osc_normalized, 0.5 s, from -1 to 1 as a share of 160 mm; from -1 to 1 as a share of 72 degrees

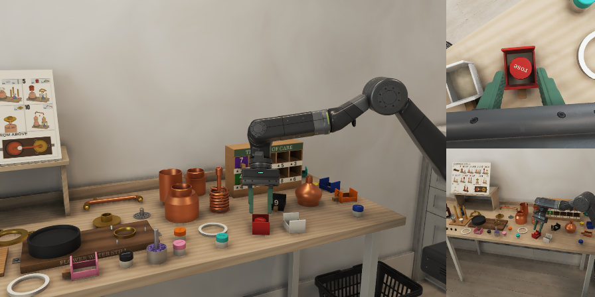R 359 596 60, -39 21 -90, 47 88 0, 43. Base. Camera -592 1153 506, 89 -40 -23, -42 -91 0

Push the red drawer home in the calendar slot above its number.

[0.153, -0.093, -0.140, -0.083, -0.158, -0.003, 0.49, 0.000, 0.000, 0.000]
